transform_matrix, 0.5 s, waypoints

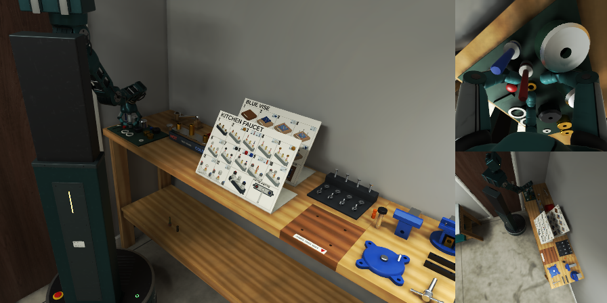R 523 -83 10, 0 0 -100, -29 -96 1, 34, tips 0 -26 136, 22 13 137, -22 13 137. Base. Camera -1285 -526 791, 89 -6 -45, -4 -100 5
matrix: 0.958 -0.288 -0.003 0.523 -0.288 -0.958 -0.004 -0.083 -0.002 0.005 -1.000 0.010; gripper: 0.034; thumb: 0.000 -0.026 0.136; index: 0.022 0.013 0.137; middle: -0.022 0.013 0.137
base: 0.000 0.000 0.000

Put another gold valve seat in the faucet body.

matrix: 0.958 -0.288 -0.003 0.523 -0.288 -0.958 -0.004 -0.082 -0.002 0.005 -1.000 0.010; gripper: 0.017; thumb: 0.000 -0.017 0.136; index: 0.014 0.008 0.137; middle: -0.013 0.007 0.137
